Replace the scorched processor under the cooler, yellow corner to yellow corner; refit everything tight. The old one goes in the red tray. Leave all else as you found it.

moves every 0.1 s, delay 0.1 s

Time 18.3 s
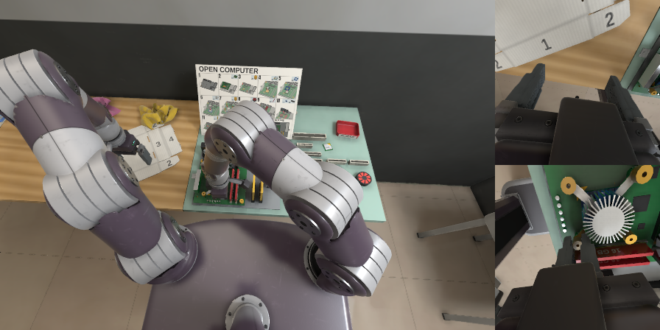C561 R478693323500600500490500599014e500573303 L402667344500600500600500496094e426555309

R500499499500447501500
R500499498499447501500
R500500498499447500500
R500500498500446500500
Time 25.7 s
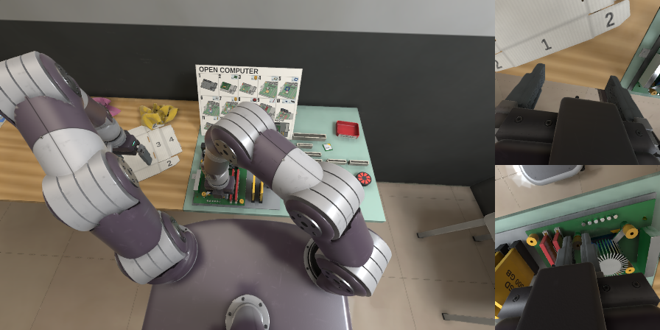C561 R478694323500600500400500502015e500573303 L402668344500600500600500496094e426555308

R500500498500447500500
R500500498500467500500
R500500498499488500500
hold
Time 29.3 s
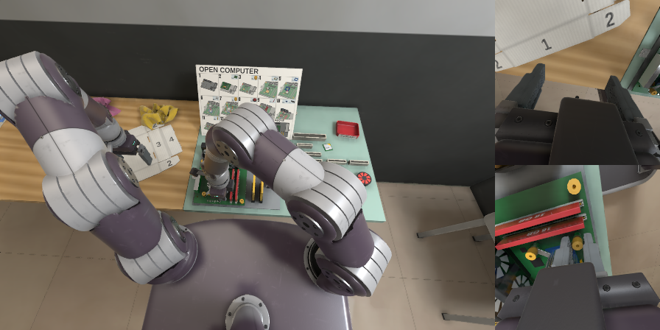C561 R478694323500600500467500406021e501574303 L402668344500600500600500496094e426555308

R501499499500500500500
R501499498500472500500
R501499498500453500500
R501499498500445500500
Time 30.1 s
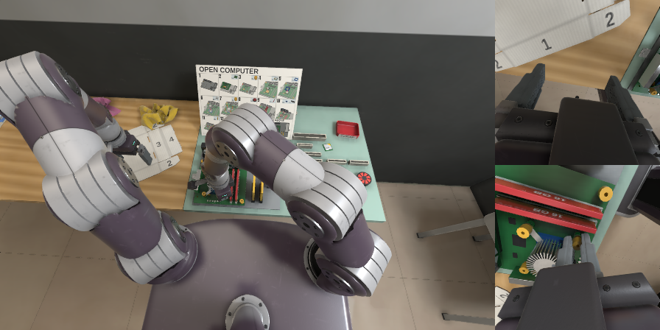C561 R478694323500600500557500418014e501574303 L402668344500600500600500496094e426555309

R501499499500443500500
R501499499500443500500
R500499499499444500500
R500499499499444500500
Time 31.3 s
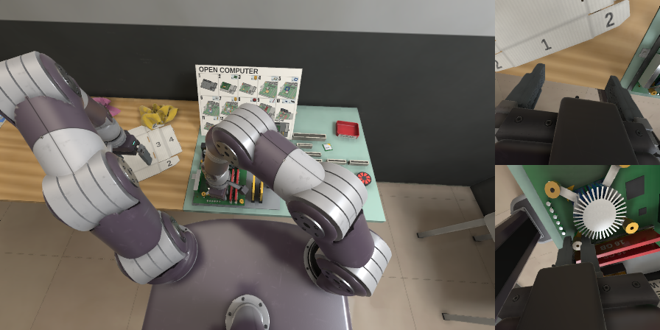C561 R478694323500600500502500600014e501574303 L402668344500600500600500496094e425555308

R499499499500444500500
R499499498500443500500
R499499498500443501500
R499499498499444501500
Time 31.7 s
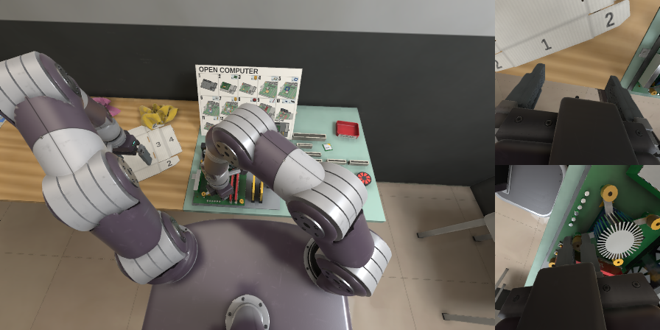C561 R478694323500600501427500568014e501574302 L402668344500600500600500496094e426555308

R500499498499444500500
R500499498499443500500
R500499498499443500500
R500499498499444500500
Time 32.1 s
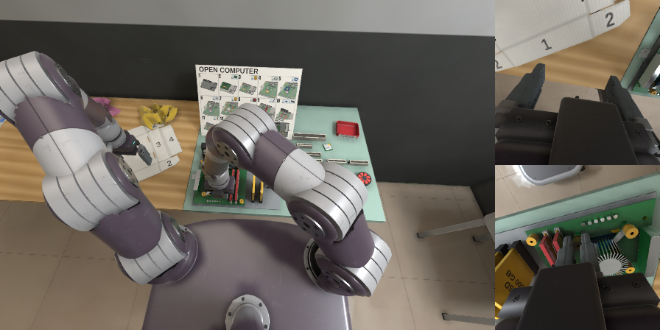C561 R478694323500600500400500502014e501574302 L402668344500600500600500496094e426555308

R500499498499448501500
R500499498500467501500
R500500498500487500500
hold
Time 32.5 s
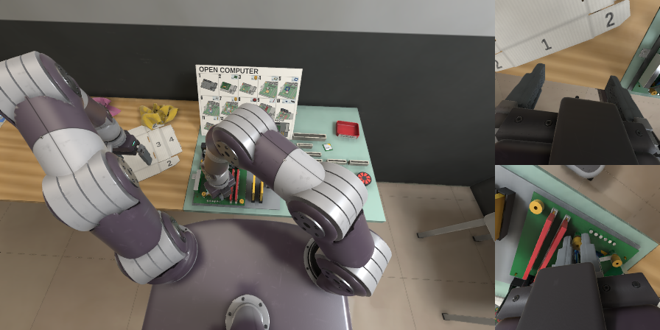C561 R478694323500600500423500436014e501574302 L402668344500600500600500496094e426555308

hold
R501500498500505500510
R501500498500513500507
R500499498500531500500
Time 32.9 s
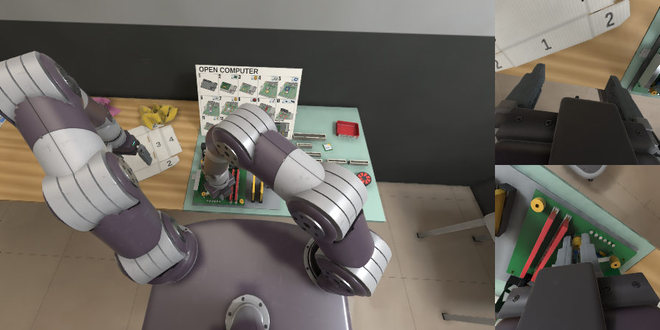C561 R478694323500600500421500439024e501574303 L402668344500600500600500496094e426555308

R501499499500547500500
R501499499500555500500
R501499499501557500500
R501499499501556500500
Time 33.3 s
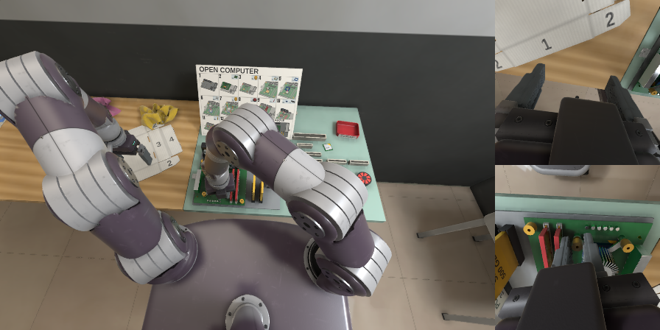C561 R478694323500600500400500503021e501574303 L402668344500600500600500496094e426555308

R501499499500556500500
R501499500500557500500
R501499500500557500500
R501499499500556500500
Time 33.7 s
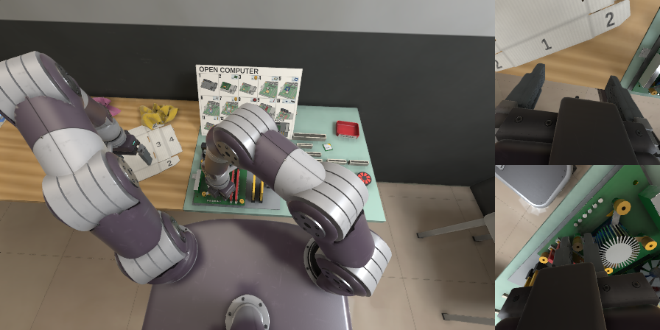C561 R478694323500600500436500577021e501574303 L402668344500600500600500496094e426555308

R501499499500556499500
R501500499501556499500
R500500499501557500500
R500499499500557500500
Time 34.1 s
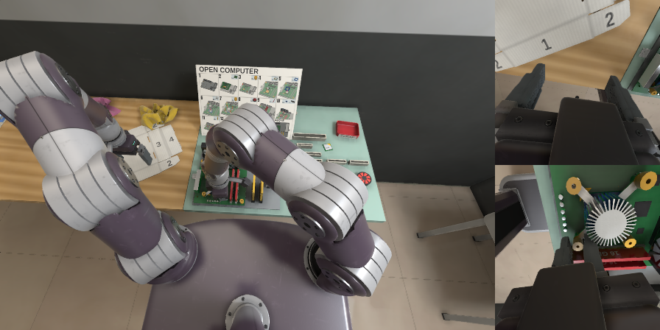C561 R478694323500600500514500599021e501574303 L402668344500600500600500496094e426555308

R501499499500556500500
R501499499500556500500
R501499499501556500500
R501499499501557500500
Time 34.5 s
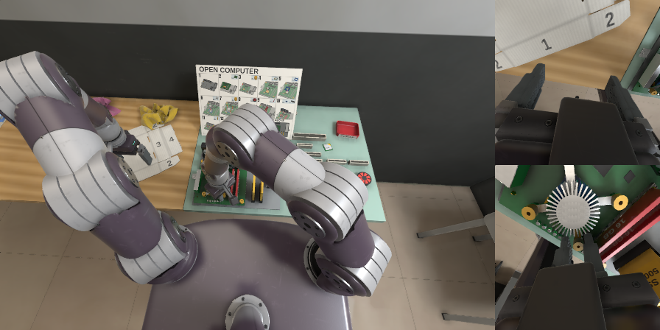C561 R478694323500600500576500565021e501574303 L402668344500600500600500496094e426555308

R501499499500557500500
R501499499500556500500
R501499499500556500500
R501499499501556500500
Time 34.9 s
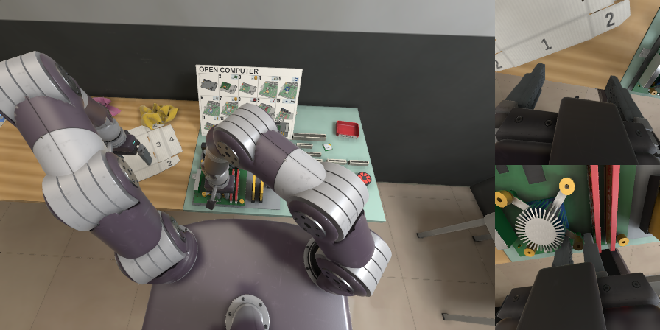C561 R478694323500600500599500486021e501574303 L402668344500600500600500496094e426555308

R501500499501557500500
R501500498500557500500
R501499499500556500500
R501499499501556500500
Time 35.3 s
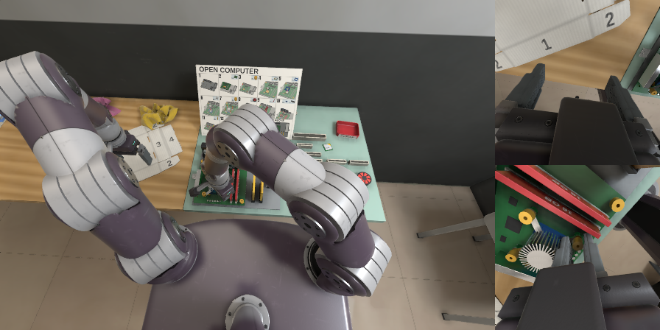C561 R478694323500600500556500417021e501574303 L402668344500600500600500496094e426555308

R501499499501556500500
R501499499500557500500
R501499499500552500479
R501500499501528500500
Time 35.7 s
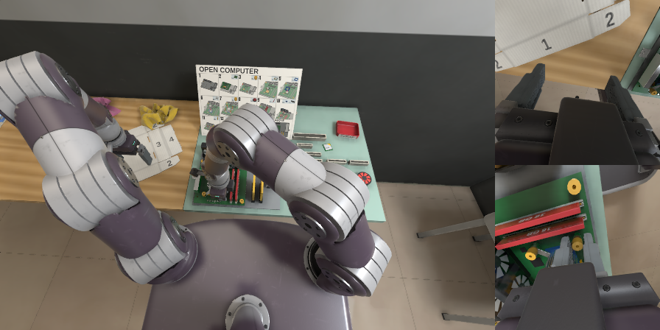C561 R478694323500600500467500406021e502574303 L402668344500600500600500496094e426555308

R501500498501500500500
R501500498500473500500
R501500498500453500500
R501500498500444500500
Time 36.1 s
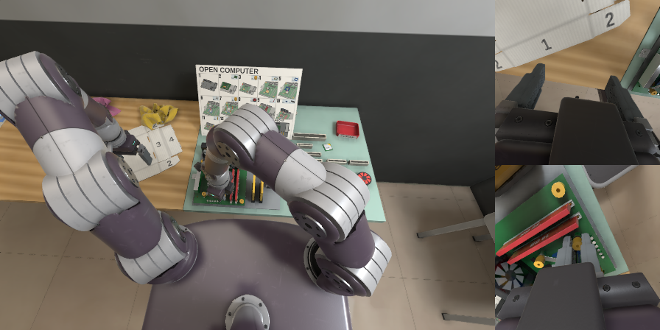C561 R478694323500600500468500405015e501574302 L402668344500600500600500496094e426555308

R501500499500443500500
R501500499499443500500
R501500499499443500500
R501500499499443500500
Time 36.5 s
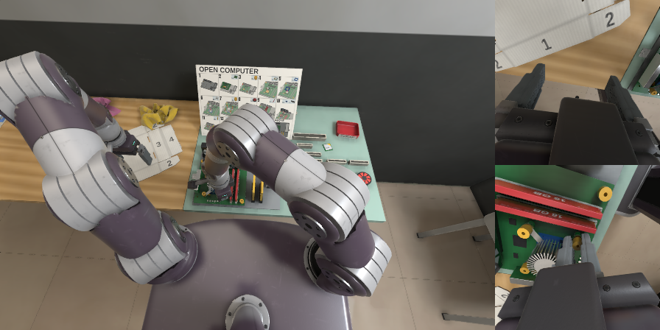C561 R478694323500600500548500412015e501574303 L402668344500600500600500496094e426555309

R500500499499443500500
R500500499499443500500
R500500499500444500500
R500500499500444500500
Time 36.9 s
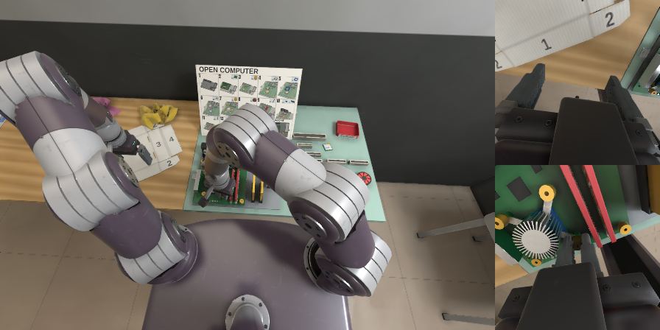C561 R478694323500600500597500478015e501574302 L402668344500600500600500496094e426555309

R500500499500444500500
R500500499499443500500
R500500499499443500500
R500500499500444500500
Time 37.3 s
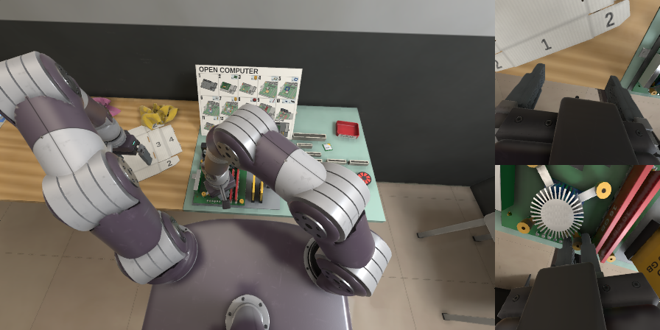C561 R478694323500600500575500566015e501574302 L402668344500600500600500496094e426555308

R500500499500444501500
R500500499500444501500
R500500499500444500500
R500500499500443500500
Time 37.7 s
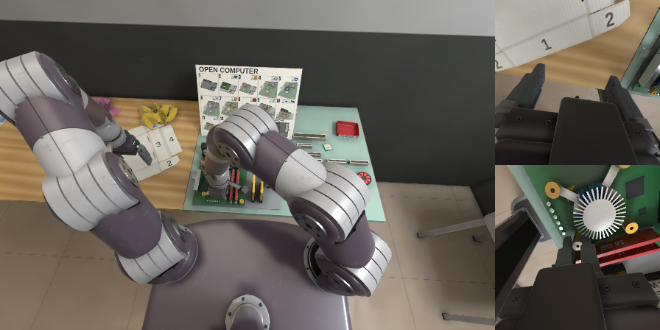C561 R478694323500600500502500600015e501574302 L402668344500600500600500496094e426555308

R500500499499443500500
R500500498499444500500
R500500498499444501500
R500500498499443501500
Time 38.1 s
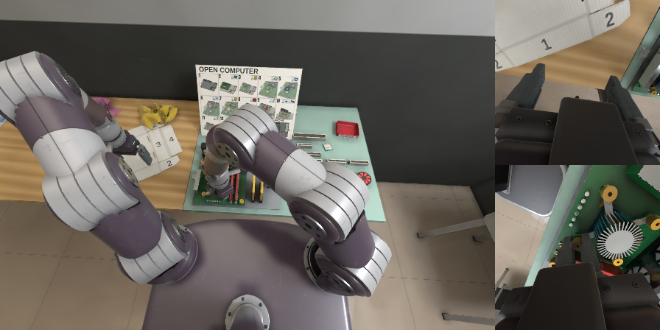C561 R478694323500600500427500569014e501574302 L402668344500600500600500496094e426555308

R500500498500443500500
R500500498500444500500
R500500498499444500500
R500500498499444500500
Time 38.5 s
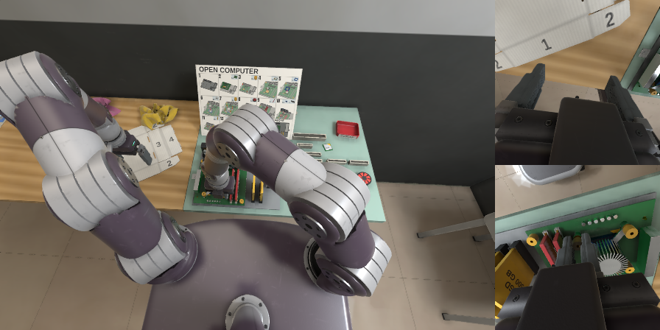C561 R478694323500600501400500492014e501574302 L402668344500600500600500496094e426555308

R500500498499447500500
R500500498499466500500
hold
hold
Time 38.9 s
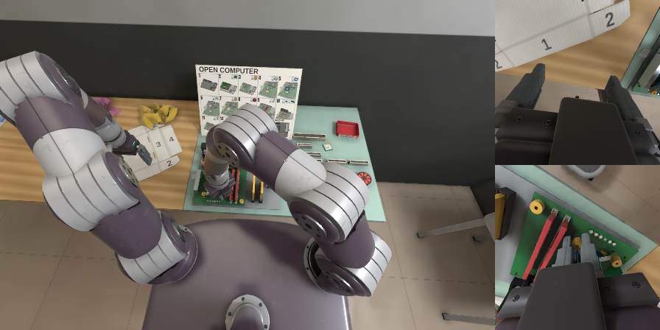C561 R478694323500600500423500436014e501574302 L402668344500600500600500496094e426555308

R500500498500500501500
hold
hold
R500500498500505500510
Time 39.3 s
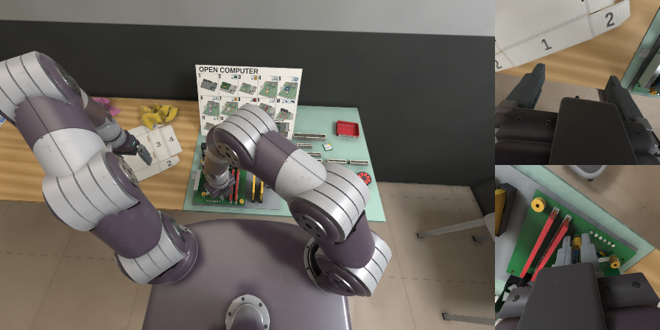C561 R478694323500600500424500435014e501574302 L402668344500600500600500496094e426555308

R500500498500513500507
R500500499500531500500
R501499499500547500500
R502499499500555500500
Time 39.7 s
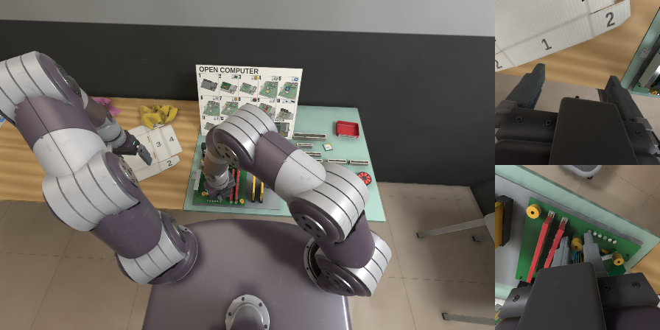C561 R478694323500600500407500463021e501574302 L402668344500600500600500496094e426555309

R502499499500556500500
R501499499501556500500
R500499499501557500500
R500499499501557500500
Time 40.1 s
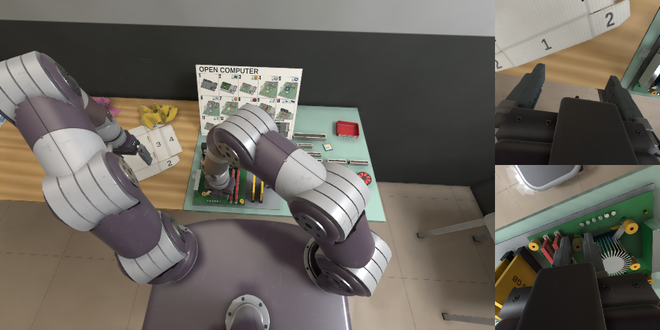C561 R478694323500600500410500544021e501574302 L402668344500600500600500496094e426555308

R501499499500556500500
R501500499500556500500
R501500500500557500500
R501499499500556500500
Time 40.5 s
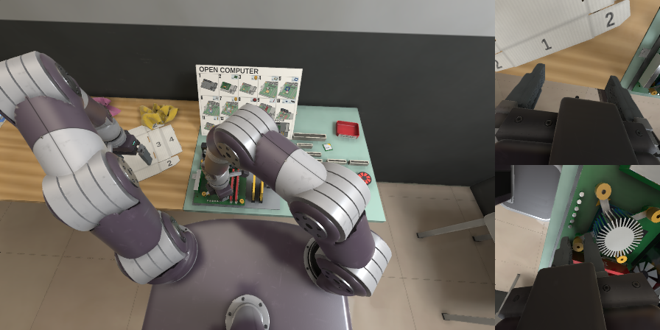C561 R478694323500600500472500596021e502574302 L402668344500600500600500496094e426555308

R501499499500556500500
R501499499501557500500
R501499499501557500500
R501499499500556500500
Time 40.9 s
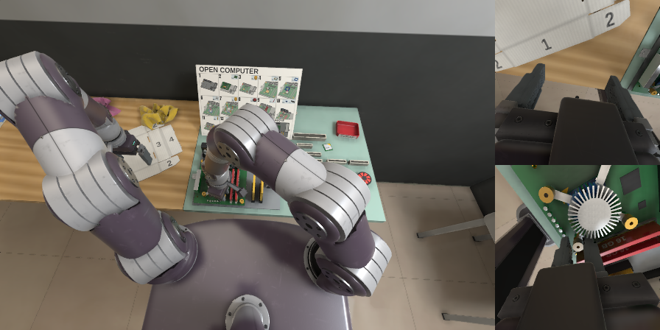C561 R478694323500600500544500590021e502574302 L402668344500600500600500496094e426555308

R501499499500552500479
hold
R500499499500503500500
R500498499500488500500
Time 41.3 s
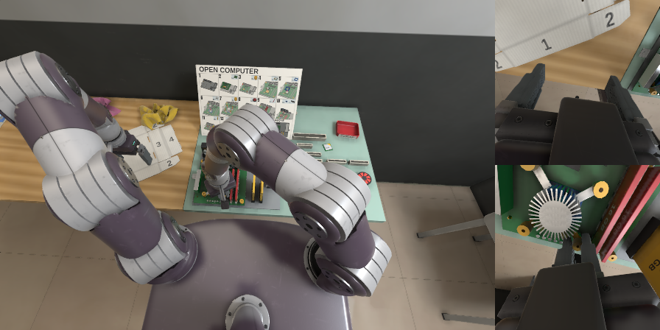C561 R478694323500600500590500544015e502574302 L402668344500600500600500496094e426555308

R500497499500480500500
R500497499500465500500
R500497499500451500500
R500497499500445500500
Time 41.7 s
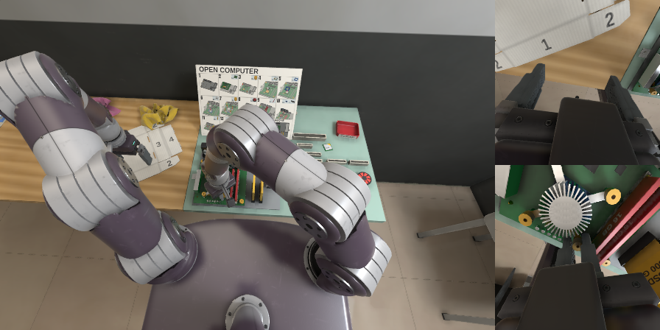C561 R478694323500600500566500575015e501574302 L402668344500600500600500496094e426555308

R500497499499444500500
R500497499499443500500
R500497499500443501500
R500497499500444501500
